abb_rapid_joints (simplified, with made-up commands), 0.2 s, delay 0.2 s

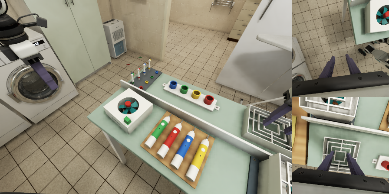R joints 119 83 -122 104 -88 85 49, 391 -465 916, 0 0 -100, 49 87 0, 55. L joints 121 62 -118 90 104 -90 -11, 475 400 1004, 0 0 -100, -59 -81 0, 45. Torso joints 356. Base. Camera 148 5 1322, 66 4 -75, 7 -100 0
T_ROB_R: MoveAbsJ [118.7,83.1,-122.3,103.9,-87.7,85.4,49.0], v10, fine, tool0;
T_ROB_R: g_MoveTo 55.0;
T_ROB_L: MoveAbsJ [121.5,61.8,-118.4,89.7,104.2,-90.0,-11.5], v10, fine, tool0;
T_ROB_L: g_MoveTo 45.2;
Set_torso [356.2];
Set_base [0.0,0.0,0.0];

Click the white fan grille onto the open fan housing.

T_ROB_R: MoveAbsJ [116.7,82.9,-123.0,103.9,-88.5,82.8,48.7], v50, fine, tool0;
